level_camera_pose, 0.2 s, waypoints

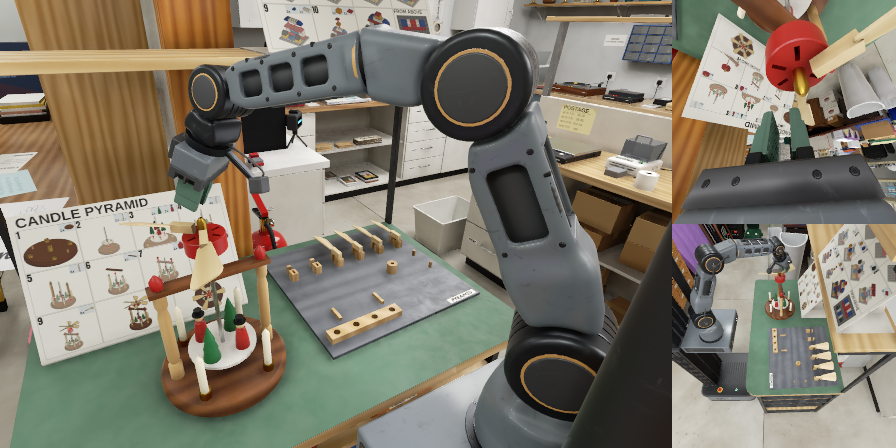R -232 260 579, -42 90 12, -20 4 -98, 17. Base. Camera 622, 1 47 88, 100 -2 0
R442565395458590512480504402017 B500500500

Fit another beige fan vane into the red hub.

R449569406458590513477503403017
